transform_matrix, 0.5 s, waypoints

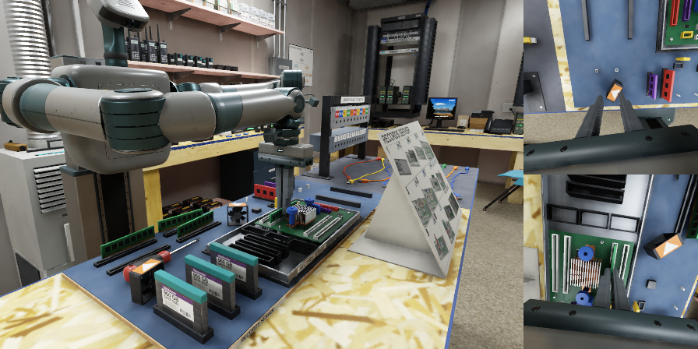R 573 131 51, 0 0 -100, -100 -5 0, 3. L 405 405 116, 0 0 -100, 16 -99 0, 32. Camera 993 -475 325, -61 75 -24, 78 63 0
right matrix: 0.051 -0.999 -0.003 0.573 -0.999 -0.051 0.002 0.131 -0.002 0.003 -1.000 0.051; gripper: 0.003
left matrix: 0.987 0.164 -0.002 0.405 0.164 -0.987 -0.002 0.405 -0.003 0.002 -1.000 0.116; gripper: 0.032

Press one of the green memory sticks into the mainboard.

right matrix: 0.051 -0.999 -0.005 0.574 -0.999 -0.051 0.001 0.131 -0.001 0.005 -1.000 0.050; gripper: 0.013
left matrix: 0.987 0.163 -0.002 0.404 0.163 -0.987 -0.001 0.405 -0.002 0.001 -1.000 0.116
